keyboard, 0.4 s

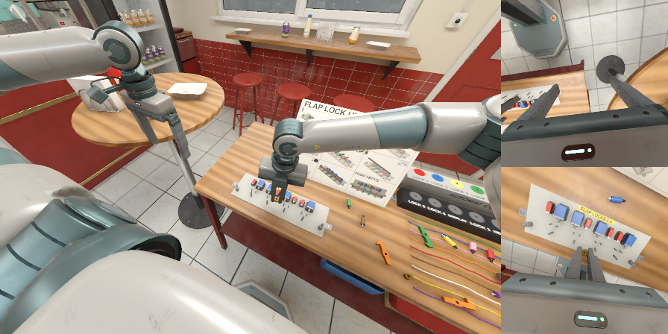R 91 500 303, 1 100 -1, 97 -1 -26, 14. L -252 345 392, 0 100 0, -88 0 48, 128. Base. Camera 574, 0 75 67, 100 0 0

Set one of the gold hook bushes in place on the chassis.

R> a11 f16 w6 e2 x14
